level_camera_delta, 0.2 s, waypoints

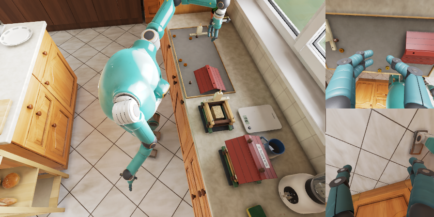R -233 1452 202, 1 100 0, 18 -1 98, 126, tips 0 -75 146, 12 74 147, -12 74 147. L 326 768 997, -2 100 5, 14 6 -99, 29, tips 0 24 146, 12 -23 147, -12 -22 146. Base. Camera 1866, 0 86 50, 100 0 0

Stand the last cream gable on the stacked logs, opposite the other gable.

R500500500i500500500m500500500 L484509561499500499501t500500500i500500500m500501500
